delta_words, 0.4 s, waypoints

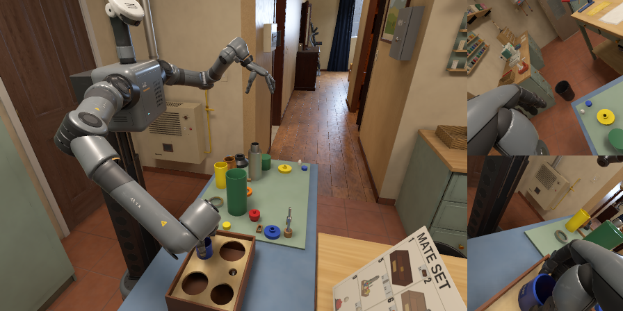R -110 573 545, 0 100 2, -7 -2 100, 40, tips 17 17 123, 26 74 125, 6 73 124, -14 43 56. L 115 286 1219, 0 100 0, -99 0 11, 96, tips 17 13 122, 29 -106 123, 6 -107 125, -18 -107 121. Base. Camera 663, -2 46 89, 100 4 0

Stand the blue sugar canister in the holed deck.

R right 0 open 4t500499500i500502500m500502500r500500500 L right 1
